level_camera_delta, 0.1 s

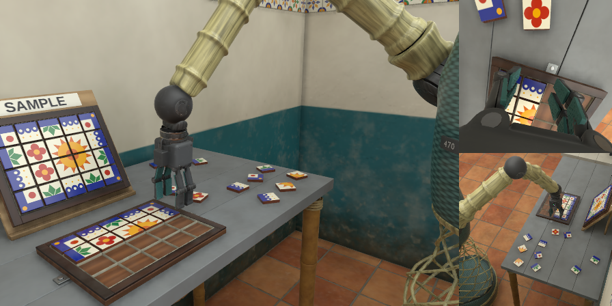R -144 350 819, -7 100 5, 77 9 -63, 64. Base. Camera 410, 0 28 96, 100 1 0

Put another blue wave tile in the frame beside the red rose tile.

R536491542498501498500 B500500500
